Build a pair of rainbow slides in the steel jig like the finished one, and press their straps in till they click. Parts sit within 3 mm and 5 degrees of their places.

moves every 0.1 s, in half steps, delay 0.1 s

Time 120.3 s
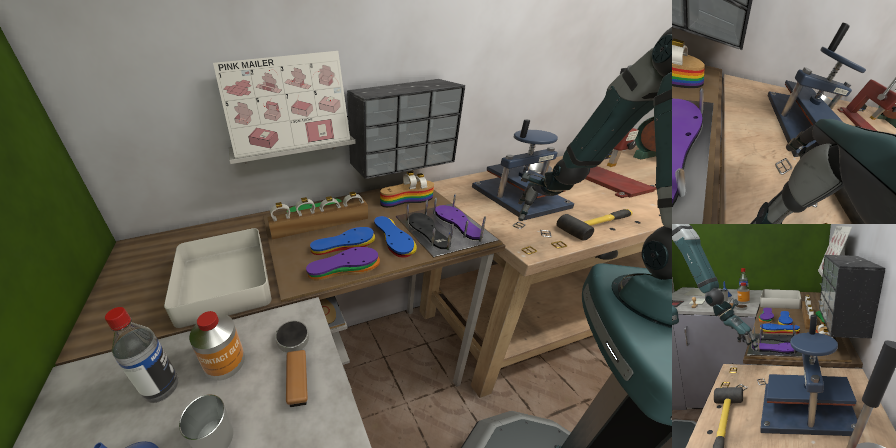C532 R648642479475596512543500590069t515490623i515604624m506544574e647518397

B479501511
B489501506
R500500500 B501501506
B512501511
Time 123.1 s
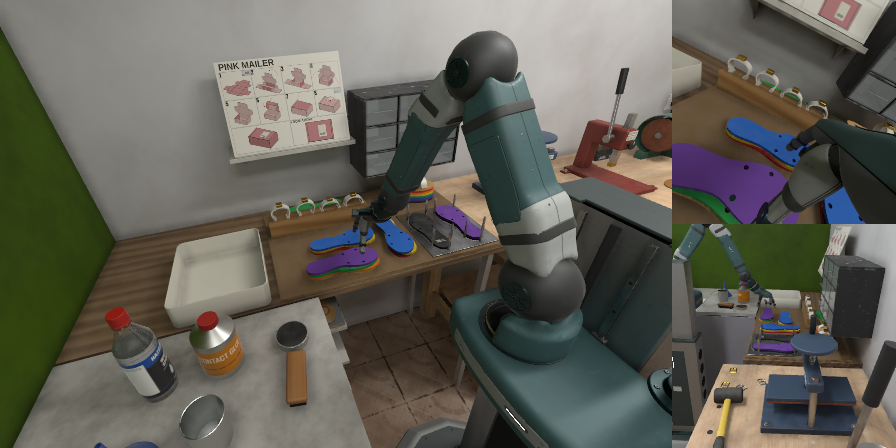C532 R507642451473596496487500599069t515490623i515604624m506544574e550518382

R487532502500498500500
R481548504
R477556506500496500500
R483554504
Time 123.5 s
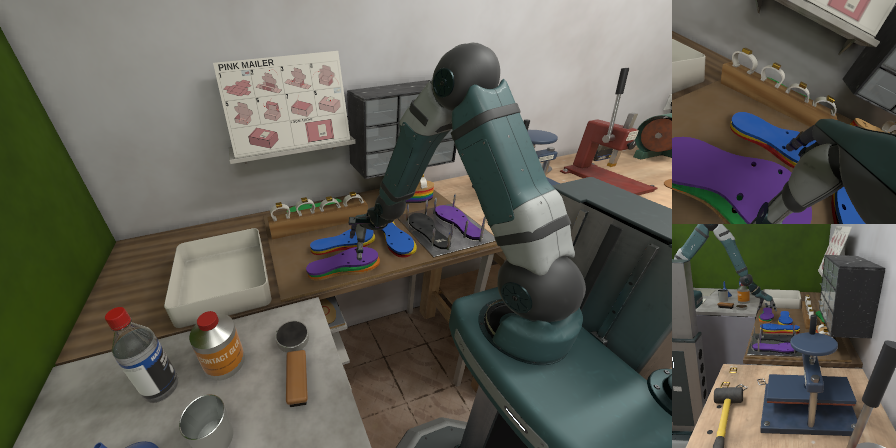C532 R503651452473596495485500599069t515490623i515604624m506544574e546524389

R493544500
R499530498
R502518499
hold
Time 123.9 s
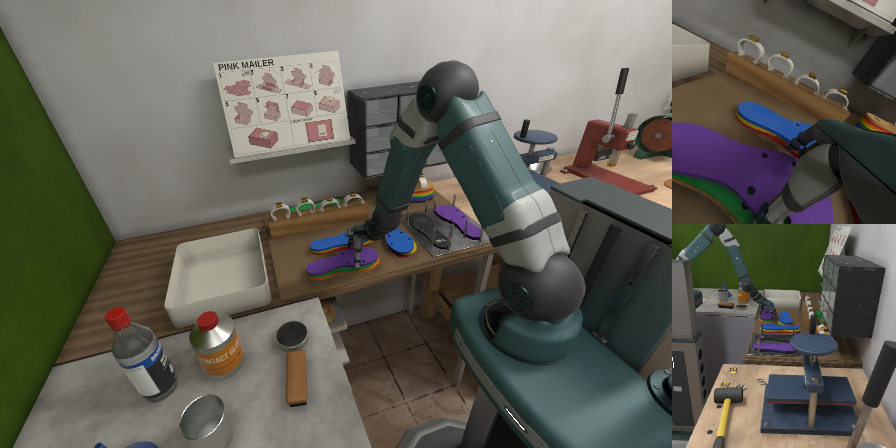C532 R502658452473596495484500599069t515490623i515604624m506544574e543529394

hold
R500502500t500502501i500492501
Ri500491501
Ri500493501
Rt500503501i500499500
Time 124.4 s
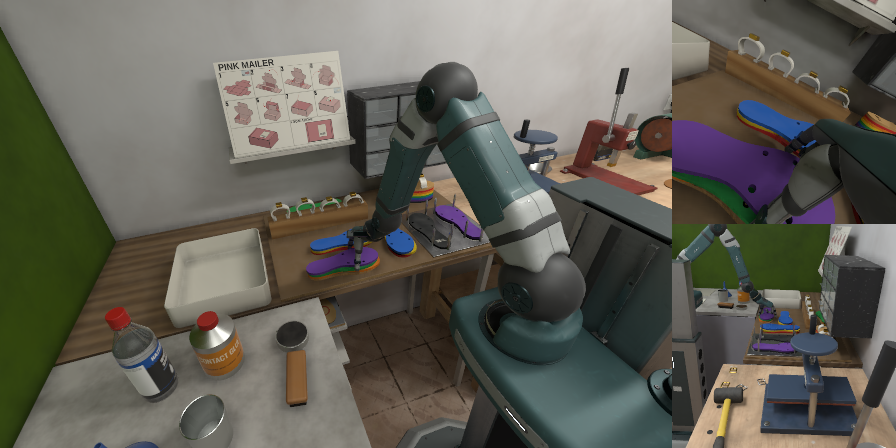C532 R502658451473596495484501599066t515489624i515596625m506544574e543529394

Rt500508502i500496501m500500499
Rt500509502i500495501m500500497
Rt500510502i500494501
Ri500494500m500500497
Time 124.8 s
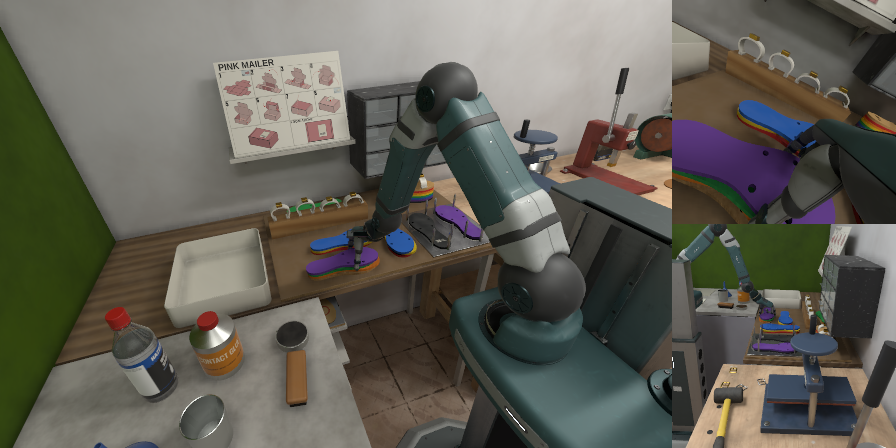C532 R502658452473596495484501599059t516494625i515593626m506544571e543529394

Rt499507501i500493500m500500497
R500496500t499509502i500492501m500500497
R500494500t500511502i500490501m500500497
Rt500511501m500500497
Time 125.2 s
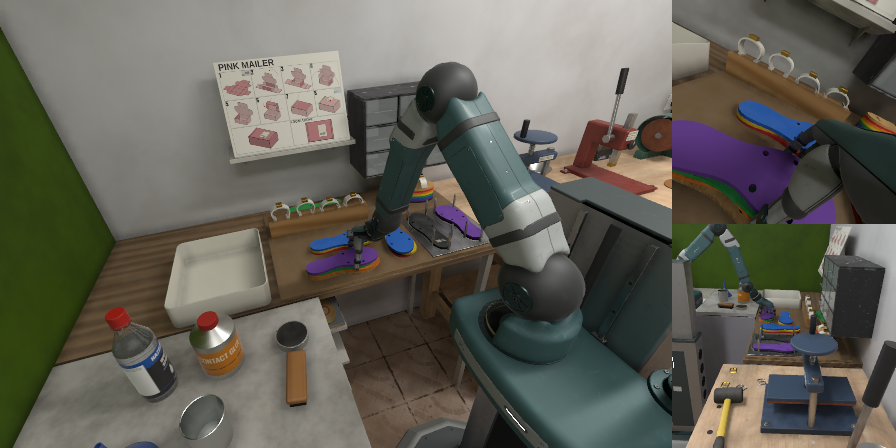C532 R502658452473596495484500599057t515496625i515592626m506544568e543528393

Rm500500497
hold
Rt500508501i500490500m500501497
R500496500
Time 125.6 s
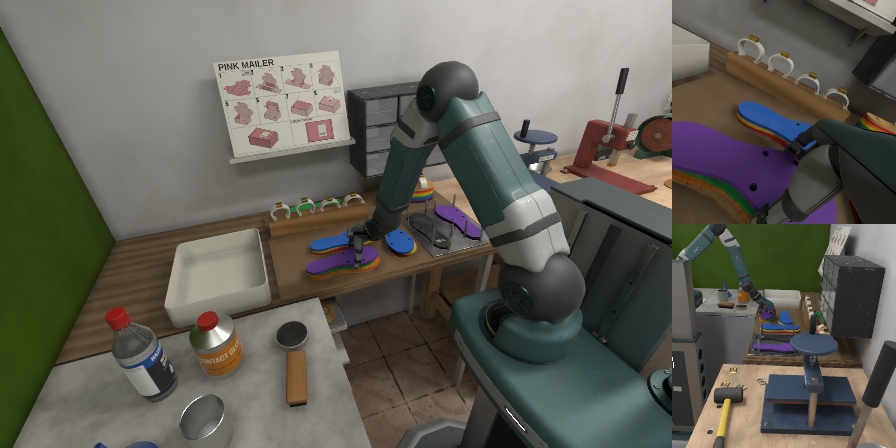C532 R502658452473596495484500599054t515498625i515591626m506544564e543528393

R500480500
R500462500
R500444500t500509501i501491500
R492432499502496499500
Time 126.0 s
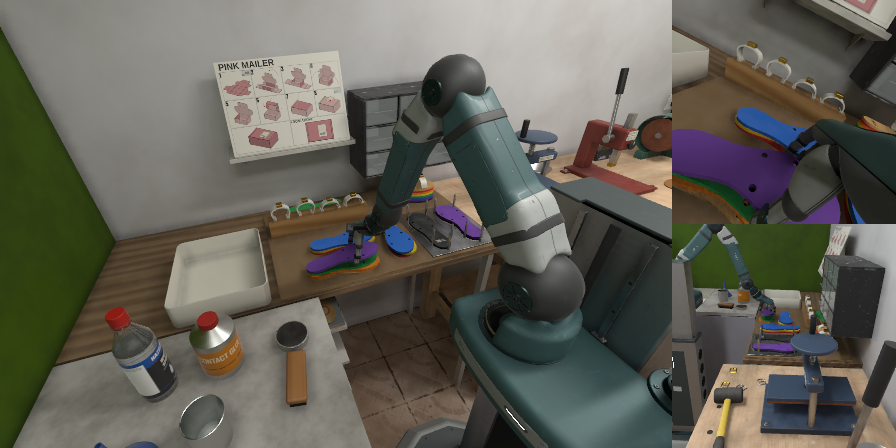C532 R502650452473596495484500599054t515498625i515589626m506545563e546524389

R458422496505482494500
R419416493508466487500
R394420489510454483500t501510500i500491500
R383426487513450481500
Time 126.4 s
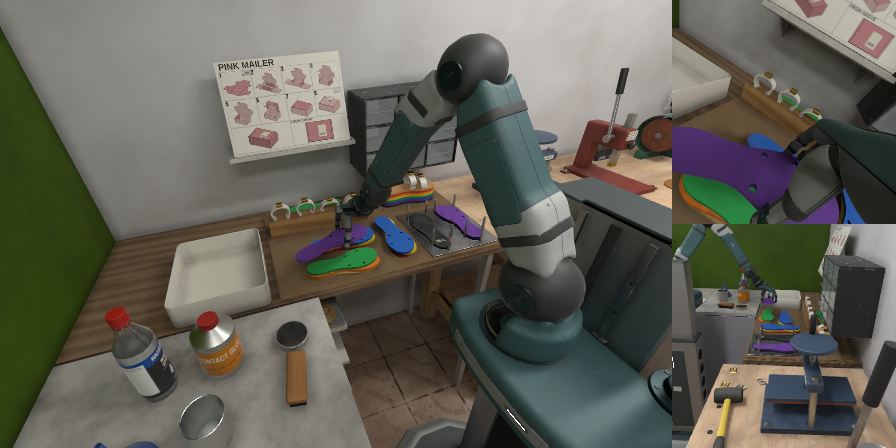C532 R489634451482598496463497593052t515500625i515588626m506545563e546518379

R378432486515448482500
R376438485516450481500i501490500
R375446483517450483500
R372452482518450485500
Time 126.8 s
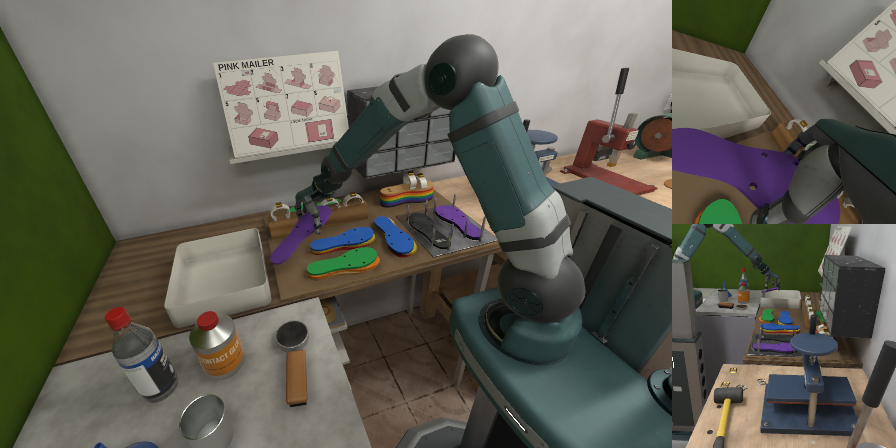C532 R464620448496600504431495572051t516501625i516587626m506545563e539519376

R370458479521450485500
R367462479522450487500t499511501i500489500
R367468479525450487500
R366474480526450489500
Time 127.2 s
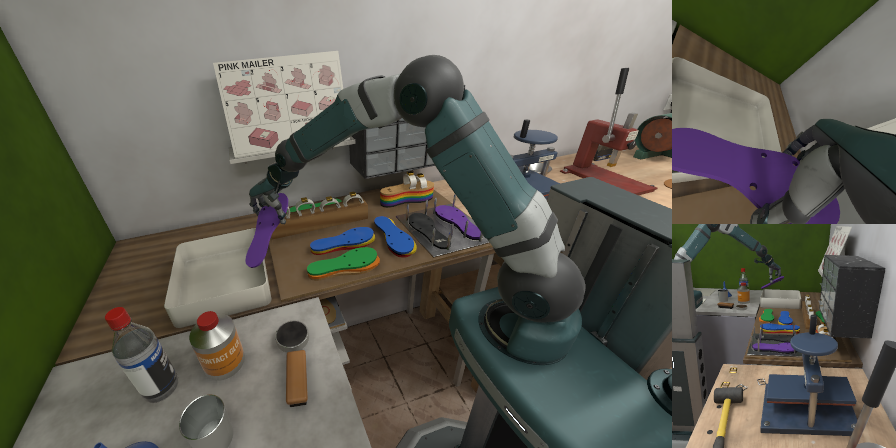C532 R437612445504598520409495540050t515501625i515587626m506545563e527526377

R366478477528450488500
R372482478528452488500
R394488482523462491500
R422492487517474496500
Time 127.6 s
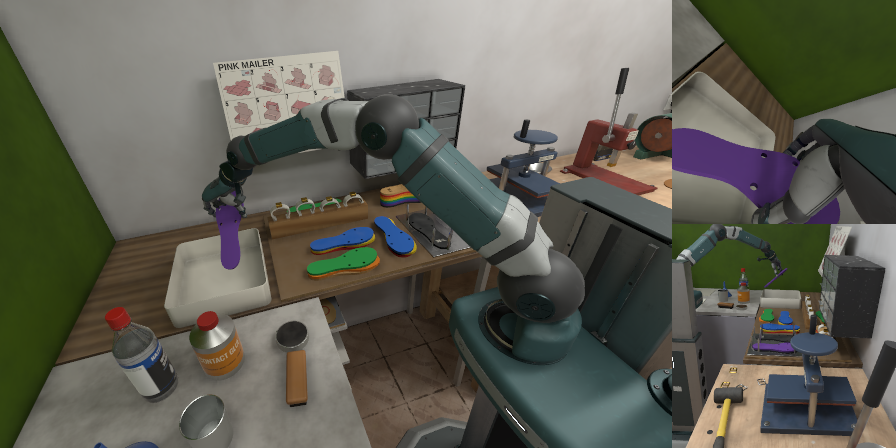C532 R411608442503592539400500507049t515502625i515586626m506545563e513540378

R458496493510486500500
Rt501510500
hold
R502500499500500500500
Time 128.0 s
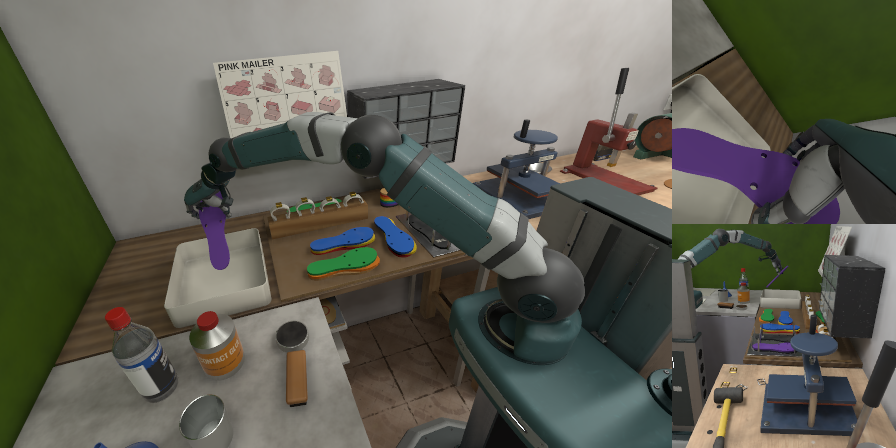C532 R405607442500590543400500501048t515502625i515586626m506545563e510544378

R500500500
R500500500
hold
B497500500
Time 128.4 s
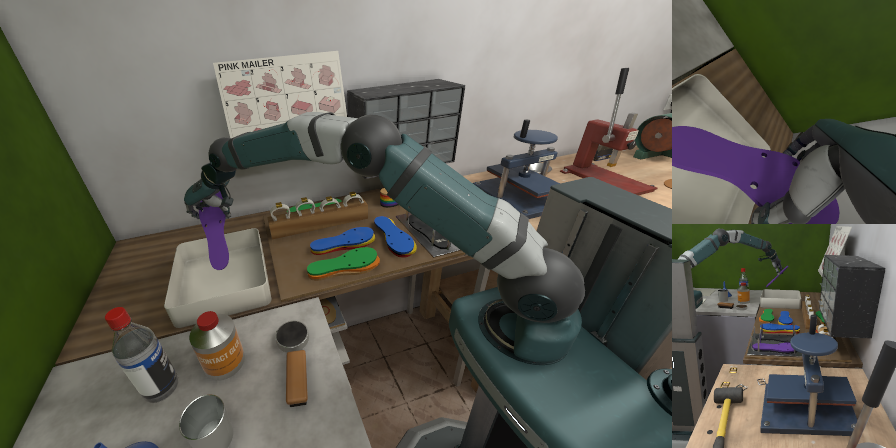C532 R405607441500590543400500501048t516503625i515586626m506545563e510544378

B491500500
B484500501
B478500502
B472500503
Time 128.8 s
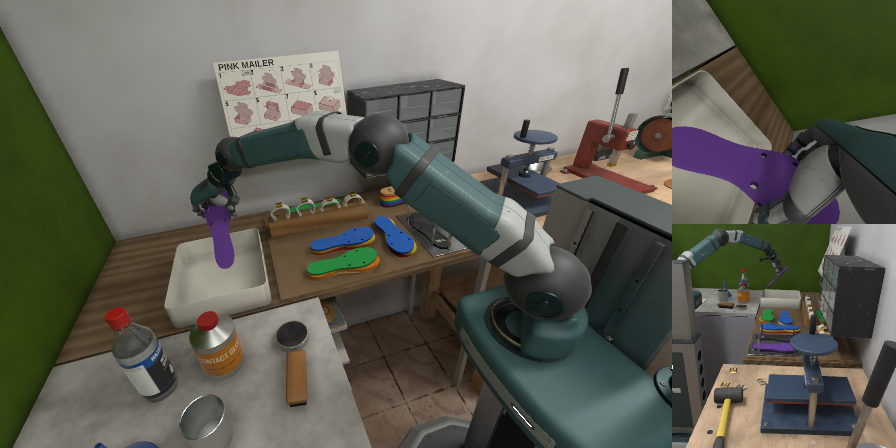C532 R411607444500590543400500501047t516503625i515586626m506545563e516544380

B465500503
B459500503
B454500503
B450500503
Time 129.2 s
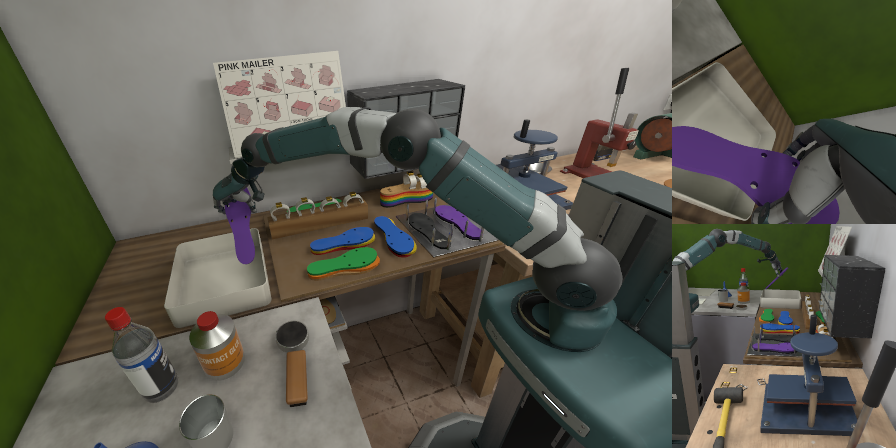C532 R427607447500590543400500500047t516503625i515586626m506545563e532544385

B445500503
B440500503
B436500502
B434500502
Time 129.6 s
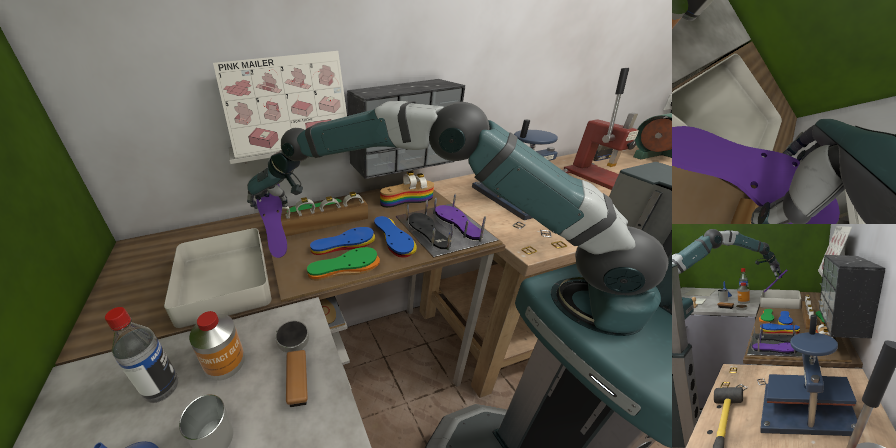C532 R454607454500590543400500500047t516503625i515586626m506545563e555544391

B431499502
B429499503
B427500501
B426500500
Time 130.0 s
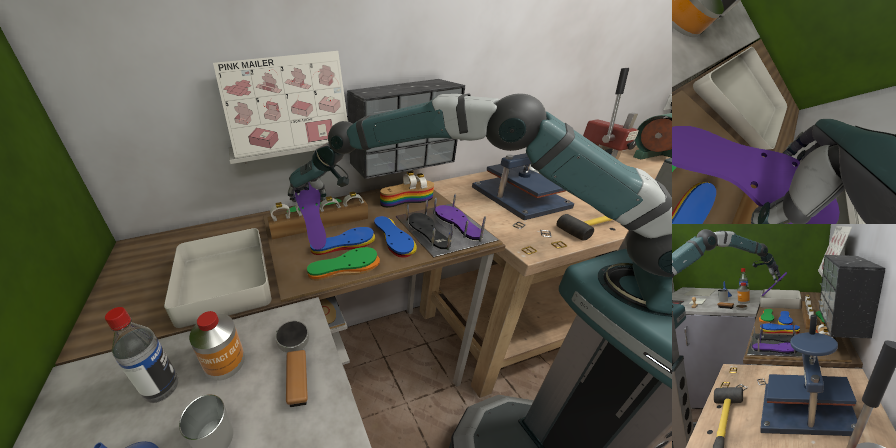C532 R479607461500590543400500499047t516503625i515586626m506545563e584544399

B425500502
B426499503
B427500503
B428500501
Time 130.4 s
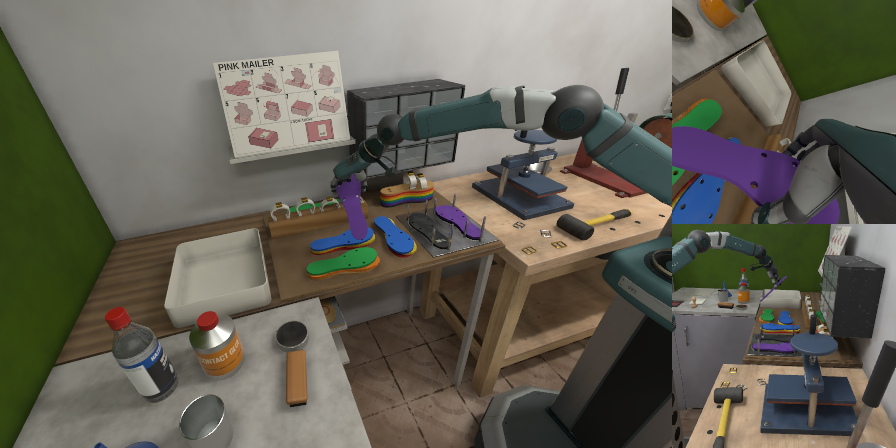C532 R508607469499590543400500498047t516503625i515586626m506545563e614544408

B429500501
B432500503
B436500502
B439500502
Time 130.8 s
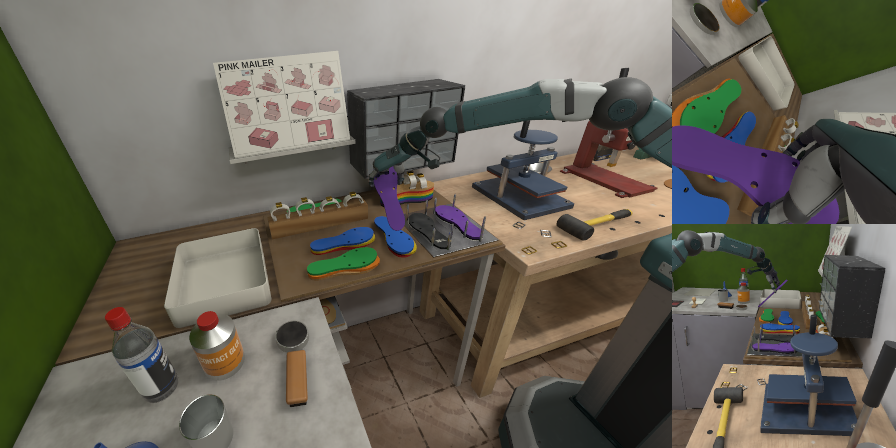C532 R536607477499590543400500498047t516503625i515586626m506545563e642544417

B443500502
B447500502
B452500502
B458500502
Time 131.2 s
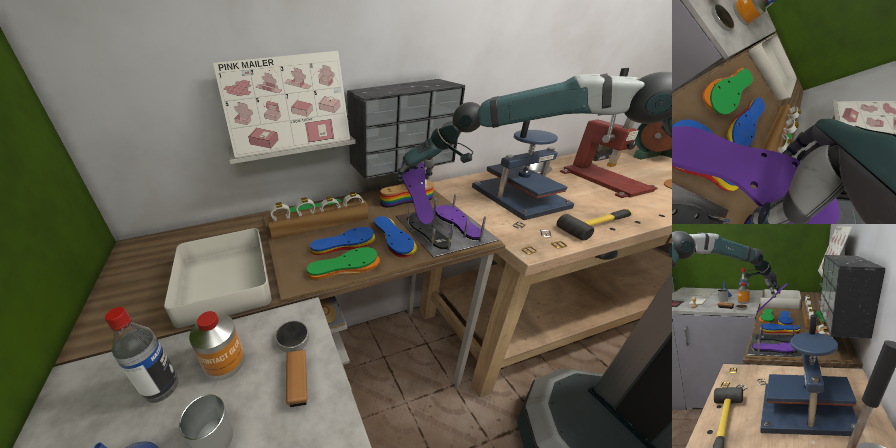C532 R558607483499590543400500497047t516503625i515586626m506545563e664544424

B463500501
B469500501
B475500501
B482500501
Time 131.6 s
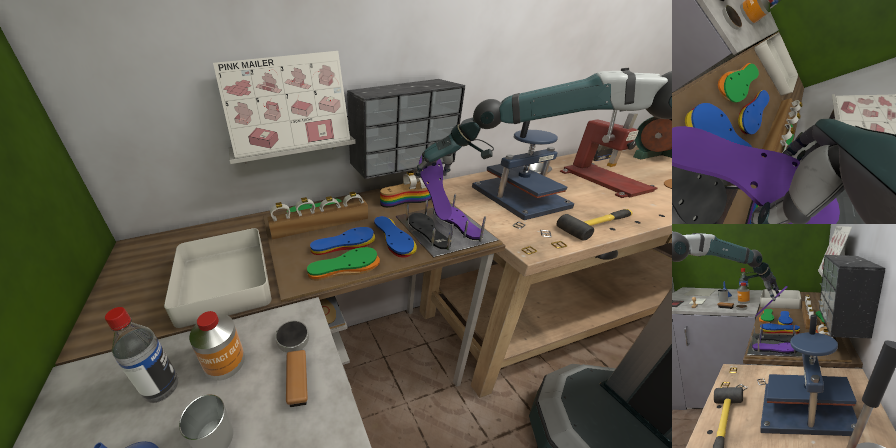C532 R570607487499590543400500497047t516503625i515586626m506545563e677544428

B488500500
hold
hold
hold
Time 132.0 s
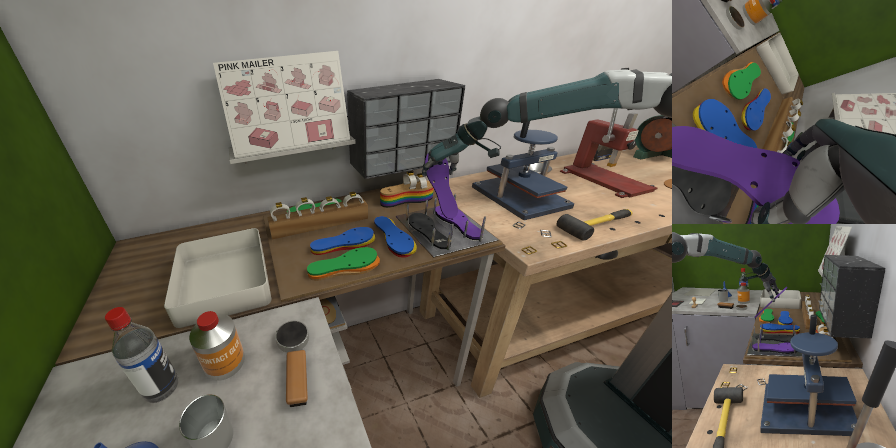C532 R573607487499590543400500497047t516503625i515586626m506545563e680544428

hold
hold
hold
hold
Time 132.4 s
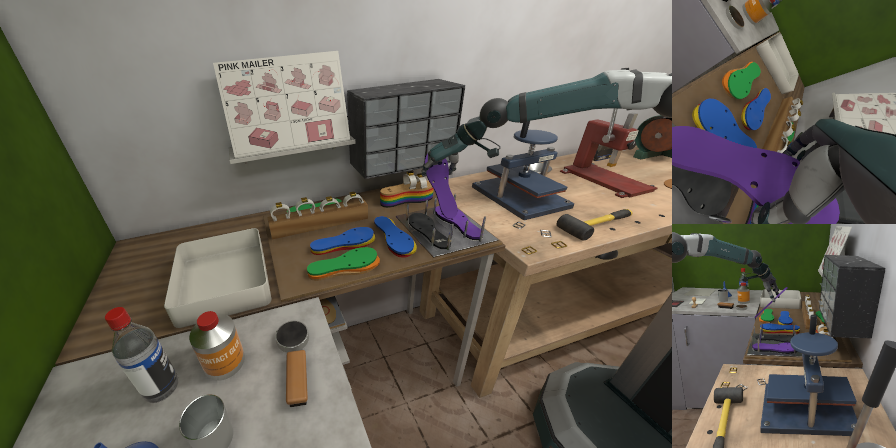C532 R573607488499590543400500497047t516503625i515586626m506545563e679544429

R496514505
R493528512
R489540517
R487544516503500501500
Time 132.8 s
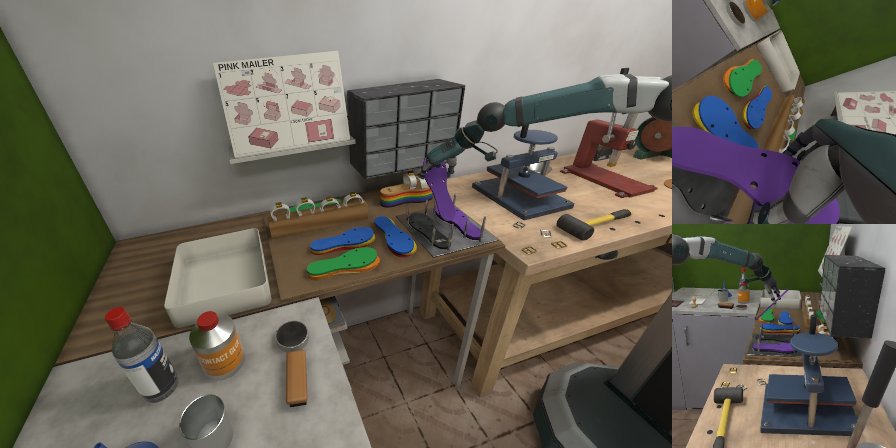C532 R572612490499590543400500497047t516503625i515586626m506545563e678548430

R492538510
R497532502
R500536500
R500544500
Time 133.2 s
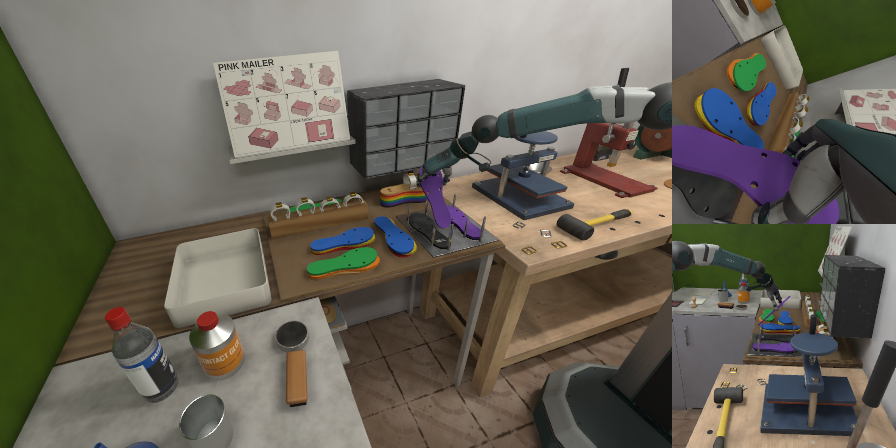C532 R570620491499590544400500497047t516503625i515586626m506545563e676552431

R500556500
R499562498
R500554500502498499500
R499544503503498501500
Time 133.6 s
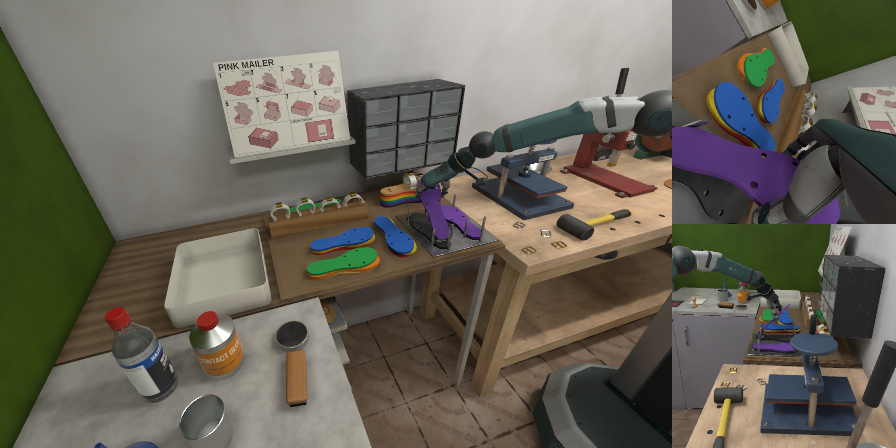C532 R570632491499590544400500496047t516503625i515586626m506545563e674556432

R498538511507496500500
R496542519510494501500
R496548527510494501500
R498556525508496502500
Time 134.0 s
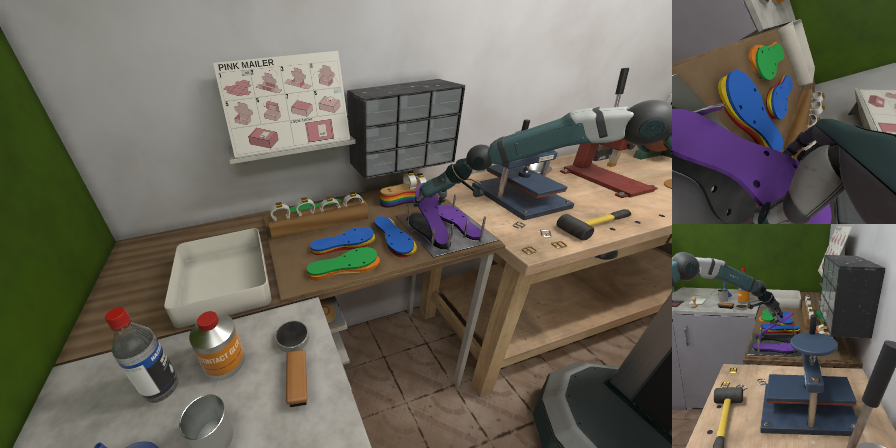C532 R570641495497587549400500493047t516503625i515586626m506545563e672562435

R499560517508496502500
R501566509
R501564504503498501500i501489499
R499560503503498501500
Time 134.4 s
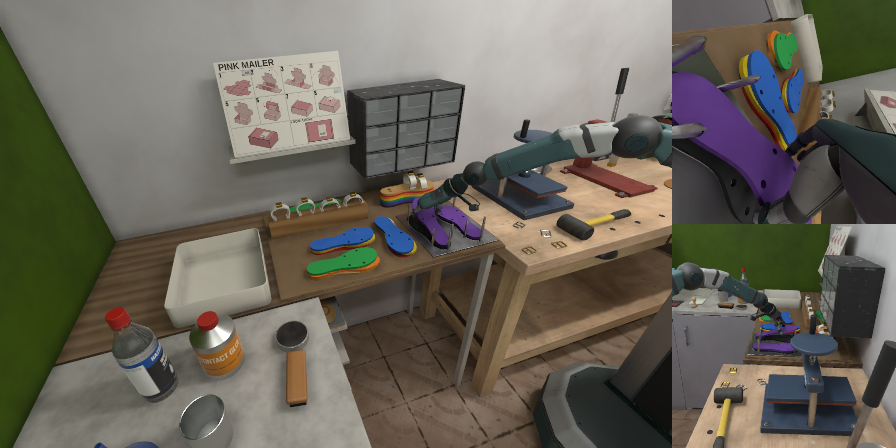C532 R569655498495585553400500491047t516503625i515584626m506545563e670571437

R500542500t500511500i501489499
R500520500i500495500
R502510499t500501500i500501501
Rt500497500i500505501
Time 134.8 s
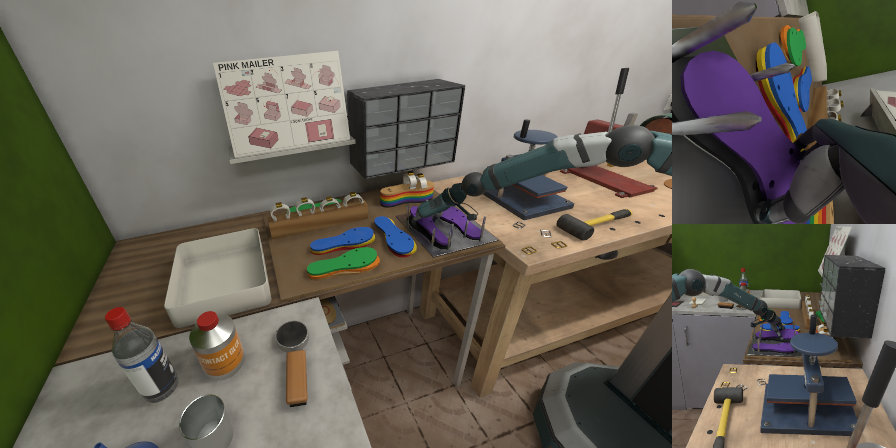C532 R569660498494584554400499490039t516507625i515577625m506545563e669575437

Rt500495500i501507500
Rt500494500i501509500
Rt500483498i501527499m500498504
Rt500484498i501530498m500499509
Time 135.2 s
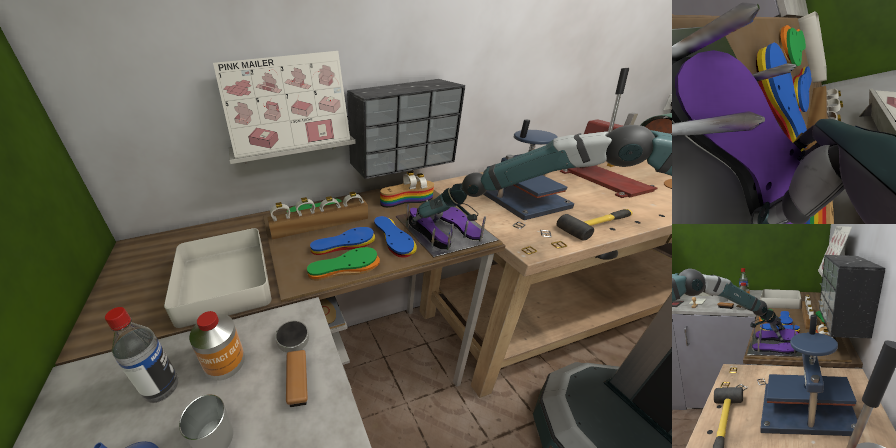C532 R569660498494584554400499490054t515497625i515587626m506544564e669575437

Rt500491499i502525495m500501508
Rt500501501i500504499m500500507
Ri500496501
Ri499495502
